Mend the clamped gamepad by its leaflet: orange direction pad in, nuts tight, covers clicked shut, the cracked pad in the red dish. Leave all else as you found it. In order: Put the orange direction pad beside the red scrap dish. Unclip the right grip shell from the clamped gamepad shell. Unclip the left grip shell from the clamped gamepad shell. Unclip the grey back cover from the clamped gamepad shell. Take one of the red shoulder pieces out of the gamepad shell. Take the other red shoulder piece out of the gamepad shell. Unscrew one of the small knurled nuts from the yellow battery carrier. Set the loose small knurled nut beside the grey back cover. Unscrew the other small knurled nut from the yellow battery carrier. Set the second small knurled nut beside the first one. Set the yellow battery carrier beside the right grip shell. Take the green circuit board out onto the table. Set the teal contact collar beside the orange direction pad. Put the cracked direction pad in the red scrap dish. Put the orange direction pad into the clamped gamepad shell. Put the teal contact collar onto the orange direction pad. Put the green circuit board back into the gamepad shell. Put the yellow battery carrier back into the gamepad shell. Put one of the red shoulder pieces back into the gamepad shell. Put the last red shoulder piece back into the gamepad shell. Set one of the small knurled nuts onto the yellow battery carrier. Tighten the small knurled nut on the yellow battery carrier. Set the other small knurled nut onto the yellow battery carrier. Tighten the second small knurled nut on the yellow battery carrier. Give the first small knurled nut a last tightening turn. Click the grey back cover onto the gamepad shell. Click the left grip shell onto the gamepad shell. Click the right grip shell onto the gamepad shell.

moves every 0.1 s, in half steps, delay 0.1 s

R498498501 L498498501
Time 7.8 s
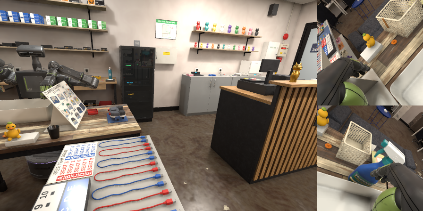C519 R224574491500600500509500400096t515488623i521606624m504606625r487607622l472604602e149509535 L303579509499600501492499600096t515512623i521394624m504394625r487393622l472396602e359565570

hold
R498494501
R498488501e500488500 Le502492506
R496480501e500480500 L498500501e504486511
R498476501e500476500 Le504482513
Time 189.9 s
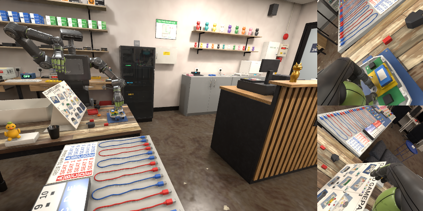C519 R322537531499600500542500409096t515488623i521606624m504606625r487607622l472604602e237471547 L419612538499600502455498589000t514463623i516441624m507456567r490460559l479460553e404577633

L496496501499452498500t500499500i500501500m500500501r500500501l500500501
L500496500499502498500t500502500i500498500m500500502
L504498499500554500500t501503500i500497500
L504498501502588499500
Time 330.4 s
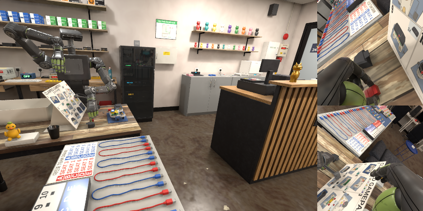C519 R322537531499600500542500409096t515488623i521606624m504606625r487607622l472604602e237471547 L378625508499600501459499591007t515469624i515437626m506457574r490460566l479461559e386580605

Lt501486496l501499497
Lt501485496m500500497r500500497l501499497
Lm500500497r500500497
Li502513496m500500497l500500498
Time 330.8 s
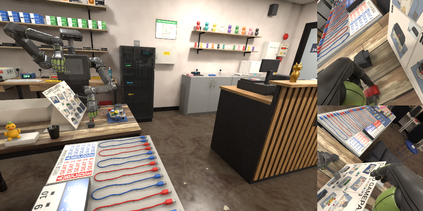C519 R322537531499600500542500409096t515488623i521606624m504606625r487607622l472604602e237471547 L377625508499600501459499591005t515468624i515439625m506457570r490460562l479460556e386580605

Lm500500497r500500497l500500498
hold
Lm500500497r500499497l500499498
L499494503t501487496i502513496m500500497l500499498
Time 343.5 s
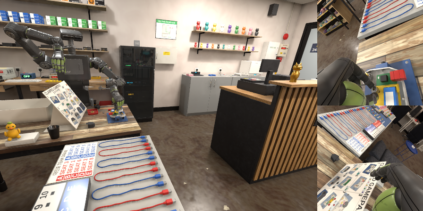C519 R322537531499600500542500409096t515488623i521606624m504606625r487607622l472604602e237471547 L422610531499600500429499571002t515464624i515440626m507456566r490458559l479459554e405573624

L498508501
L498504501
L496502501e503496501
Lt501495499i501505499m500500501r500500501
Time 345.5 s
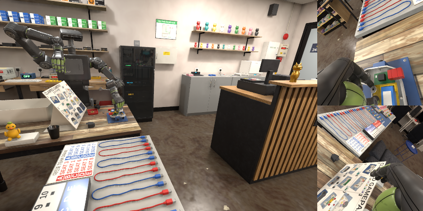C519 R322537531499600500542500409096t515488623i521606624m504606625r487607622l472604602e237471547 L421612530498600501425498567008t514470625i515437626m506456571r490459563l478460557e401577621

L500498500499554498500t504469486i506530486m500500497r500500497l500500497
L498498501500588500500t503477490i504523490l501500497
L498498501500596500500t503479492i503520492m500500497r500500497l501500498
L497498499500596500500t502482493i503518492m500500497r500500497l501499498
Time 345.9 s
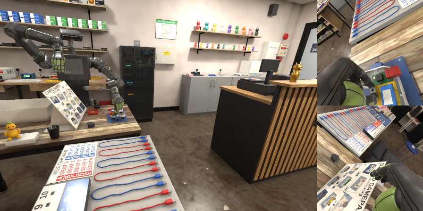C519 R322537531499600500542500409096t515488623i521606624m504606625r487607622l472604602e237471547 L421612530499600501448498585000t515464623i516441624m506456571r490459563l479460556e404575625

L497500499500594500500t502484495i502516494m500500497l500500498
L495500497500588500500t503490497i497511496
L500498500500556500500t503495499i502504499m500500501r500500501l500501500
L500498500500516500500t500499499i504499500m500500502l500500501
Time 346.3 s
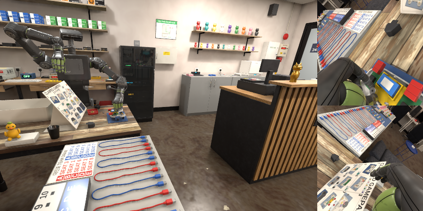C519 R322537531499600500542500409096t515488623i521606624m504606625r487607622l472604602e237471547 L421612529500600501514499599001t514465624i516442625m506456568r491460560l479460554e407569624

L501500502500466500500t499501499i504497500e486526509
L504498505500426500500t499502499i502496500e475546519
L503498508500406500500i501497501
L500496506499402498500t502502501i500497501m500500505r499500505l500501504
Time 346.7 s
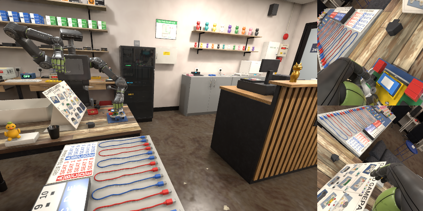C519 R322537531499600500542501409096t515488623i521606624m504606625r487607622l472604602e237471547 L422612529499600501496499600004t514467623i521439625m506456570r491460561l479460555e405573625

L495496504499400498500t502491498i496507497m500500504r499500504
L494494500499398498500t504474490i499524489m500500501r500500501l500500501
L493494498499428498500t506460478i503537478m500500497r500500497l501499497
Lt507459475i507537476l501499497
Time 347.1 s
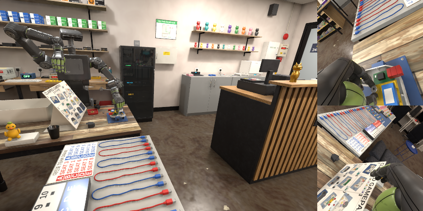C519 R322537531499600500542500409096t515488623i521606624m504606625r487607622l472604602e237471547 L422612530499600502430498571000t514463622i517441623m506457573r490460565l478461559e398580622

L494494496500524500500m500500497r500500497l501499498
L485496494501572502500t508477486i506531480m500500497r500500497l500499498
L484494497500598500500t509483491i505526485m500500497l500500498
L482494498500604500500t505521509i498490504m500500502r500500503l500500502
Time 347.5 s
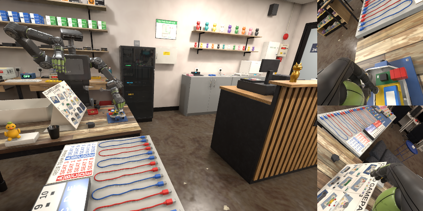C519 R323537531499600500542501409096t515488623i521606624m504606625r487607622l472604602e237471547 L423613530499600502437498578000t510446615i518448621m506456569r490460561l479460555e400579623

L482496498501604502500i498492504l500501503
L485498499501600502500i498493503
L489502499501576502500t507523505i499491501m500500502r500500502l500500502
L496498499498536501500t508516502i499495500m500500502r500500502l500500502
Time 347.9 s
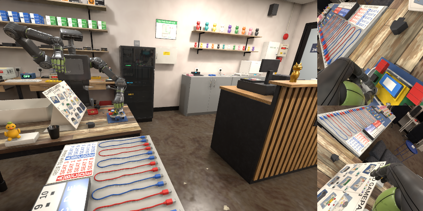C519 R322537531499600500542500409096t515488623i521606624m504606625r487607622l472604602e236471547 L422612529500600502507498600000t509462623i516439626m506456571r490460563l478461557e405572623

L500498500498488501500t505510501i499495500m500500502r500500502
L503498503500440500500t501503500i499495500e490528520
L504496505500412500500t498496500i499495501m500501501r500500501l501500501
L502496506498402501500t498494500i499494501
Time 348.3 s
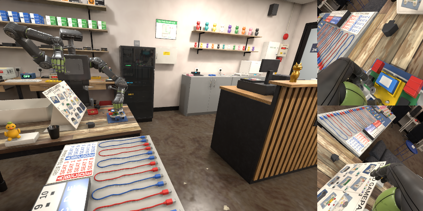C519 R322537531499600500542501409096t515488623i521606624m504606625r487607622l472604602e237471547 L422612529500600502503498600016t517477625i515437625m506456573r490460565l478461559e405573624

L497494503497400499500t500495499i500501500
L492494501499398498500t504481495i503518495m500500498r500500498l500500499
L488494496499414498500t507470489i505530488m500500497r500500497l500500497
L487494494497454499500t511461481i508537479m500500497
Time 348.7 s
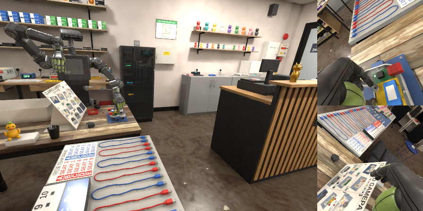C519 R322537531499600500542500409096t515488623i521606624m504606625r487607622l472604602e237471547 L423612531499600502435498576007t508469623i515438625m506457574r490460566l479461559e399579623

L490494495500502500500t508465480i507536476m500500497r500500497l501500497
L486496496501554502500t509473484i505533478m500500497r500500497
L485496499501588502500t508483490i506529482m500500497r500500497l501499498
L483496499500602500500t505522509i498489504m500500502r500500502l500500504
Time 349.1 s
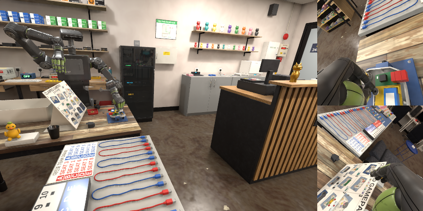C519 R323537531499600500542501409096t515488623i521606624m504606625r487607622l472604602e237471547 L423613530499600502433498574000t510445615i518449621m506456570r490460562l479460556e399580622

L481496500500604500500t505522509i498487505r500501503
L481498500501602502500i497486504
L489500499501588502500t507520506i498488502m500500502r500500502
L497498497498552501500t507513502i499496500m500500502
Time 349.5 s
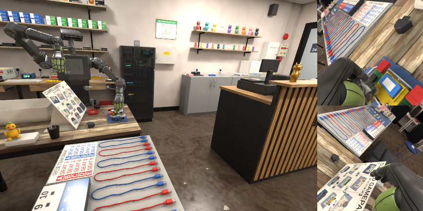C519 R322537532499600500542500409096t515488623i521606624m504606625r487607622l472604602e236471547 L422612529500600502500498600002t510464623i515437626m506456572r490461564l479461559e405573624

L501498497498508501500t505510501
L503498501500458500500t501504500i499496500m500500501r500499501e490520514
L506496504500418500500
L502494506498402501500t499498500i499494500
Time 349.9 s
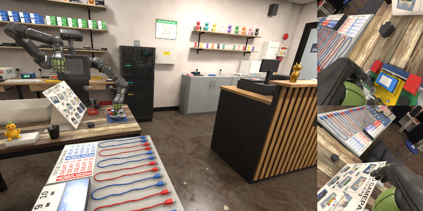C519 R322537531499600500542501409096t515488623i521606624m504606625r487607622l472604602e237471547 L422612529500600502509498600014t517476625i515438625m506456574r491460565l479460560e405573623

L499494504497398499500t500494500i500499501
L492496503497396499500t502487497i502512497m500501499r500500499l500500499
L489494498498402501500t506474492i505527491m500500497r500500497l500500497
L487494494498438501500t510462483i507537481m500500497
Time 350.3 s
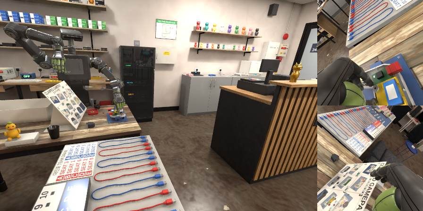C519 R322537531499600500542500409096t515488623i521606624m504606625r487607622l472604602e237471547 L423612531499600502440498580010t509471624i515437625m507456574r491460566l479460560e400579624

L490494495499484498500t509464479i508536476m500500497r499500497
L488494496500540500500t508472484i505532479m500500497r499500497l501500498
L485496499500582500500t506485492i505527484m500500497l501499498
L483496499500600500500t505520509i498490504m500501504r500500502l500501502
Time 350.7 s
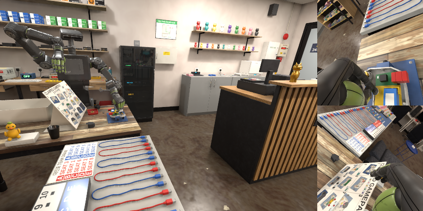C519 R323537531499600500542501409096t515488623i521606624m504606625r487607622l472604602e237471547 L423613530499600502429498570000t510447616i517449622m507456570r490460562l479460557e398580621

L483496499501602502500i498488504l500501504
L483498499501602502500i497488504
L487502500501596502500t506519506i498492502m500499502r500500502
L495498497498564501500t508514502i500496500r500500502
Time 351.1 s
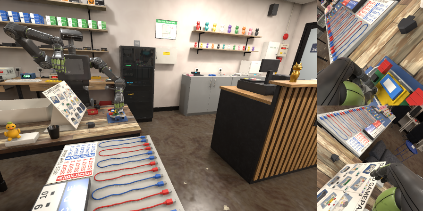C519 R322537532499600500542500409096t515488623i521606624m504606625r487607622l472604602e236471547 L422612529500600502495498600000t510463623i515438626m507457574r490460564l479461559e404574624

L501498497t505511500i500497499r500500502
Lt502504500i500497499
Lt499501499
L501498502t498498500i499496500
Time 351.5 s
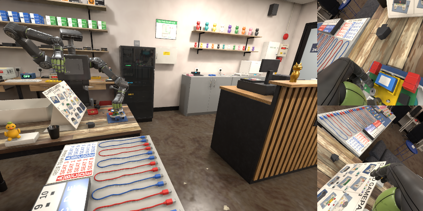C519 R322537531499600500542501409096t515488623i521606624m504606625r487607622l472604602e237471547 L421612529500600501523499597015t518476625i516437625m507456575r490460566l479461560e405571621

Lt498497500i499496500
L500498500500496500500t499497500
L504498501500466500500t499497500
L508496506500428500500
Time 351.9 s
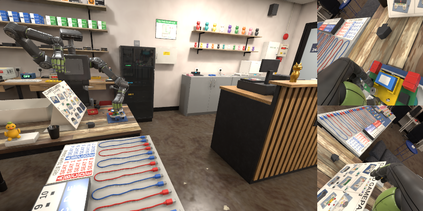C519 R322537531499600500542500409096t515488623i521606624m504606625r487607622l472604602e237471547 L422612529500600501522499598012t515473625i516436624m507456575r490460566l479461560e405571621

L504496507500408500500
L499496504499404498500t500498500i499495501
L492496503499402498500t500497500i500502501
L487496500500400500500t501497500i500504501
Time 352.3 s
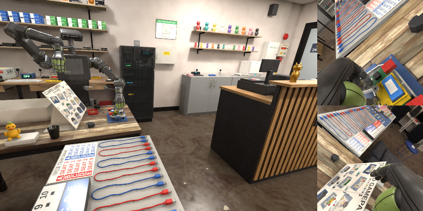C519 R322537531499600500542501409096t515488623i521606624m504606625r487607622l472604602e237471547 L423612530499600502462498593012t514471625i515433625m507456575r490460566l479461560e403576626

L484496497498424501500t504497500i501506500
Li500503499
L496498499502520499500t503490497i502510497m500500498r500500499l500500499
L500498500502566499500t502482494i502516494m500500497r500500497l501500497
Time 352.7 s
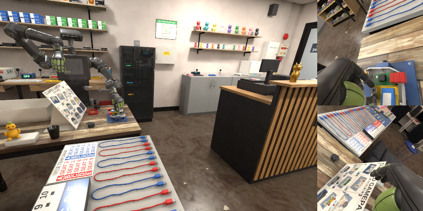C519 R322537531499600500542501409096t515488623i521606624m504606625r487607622l472604602e237471547 L422612530499600501421499562006t514468624i515437626m507456575r490460566l479461560e397580620

L503498501500592500500t503475490i504522491m500500497
L502498499500600500500t504470487i505526488m500500497r500500497
L501498497500598500500t503472487i505525488m500500497r500500497l501500497
L501498497500594500500t503474488i504524489m500500497e522462484
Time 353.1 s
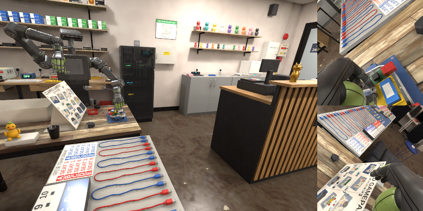C519 R322537532499600500542500409096t515488623i521606624m504606625r487607622l472604602e237471547 L422612530500600502469498595000t515464624i516441624m507456571r490460563l479461557e404575625

L497496497498580501500t503485495i503514495m500500499l500500499
L497494499498544501500t503498500i501503499m500500501r500500501l500500501
L498496501500502500500t502504501i499498500m500500502r500500502
L499496504500454500500t502504500i499496500l500500502e480536511
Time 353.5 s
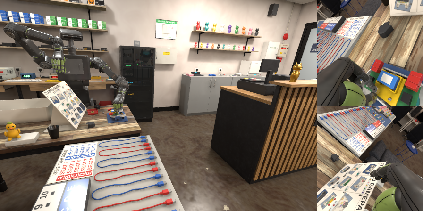C519 R322537531499600500542501409096t515488623i521606624m504606625r487607622l472604602e237471547 L423612529500600501522499598000t513463623i517442624m507456569r490460561l479461555e407569622

L503496508500418500500i499497500l500500501e468554519
L501498508500400500500
L497496505497396499500t501502501i499496501m499501504r500499503l500500503
L492496501497396499500t501492499i500505499m499501502r500499502l500500502
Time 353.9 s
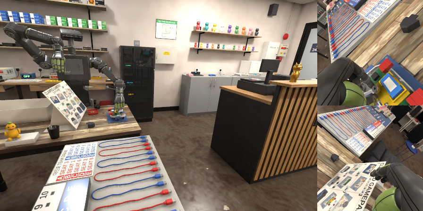C519 R322537531499600500542500409096t515488623i521606624m504606625r487607622l472604602e237471547 L423612530499600502473498596005t515466623i516439624m507456571r490460563l479461557e402577625

L491494499499406498500t502481494i502516495m500500499r500499499l500499499
L493494498499444498500t504468485i506530486m500500497r500500497l501500497
L495496497499490498500t506467482i506529484m500500497l501499497
L496496495500544500500t507475488i504523488m500500497r500500497l501499498
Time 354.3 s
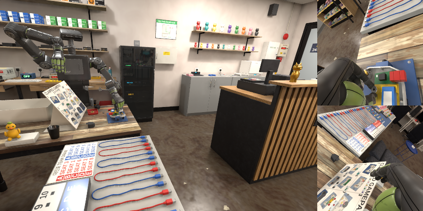C519 R322537531499600500542500409096t515488623i521606624m504606625r487607622l472604602e237471547 L422612531499600501422498562000t512461622i516443624m506456571r490459563l479461557e395582619

L490496495502584499500t505489495i503518491m500500497l500499498
L489496498500602500500t505492497i502516493m500500497r500500497l500500498
L489496498501604502500t504496499i500513494m500500497r500500497l500500498
L488498502501602502500t503503502i497509496m500500497l500499498
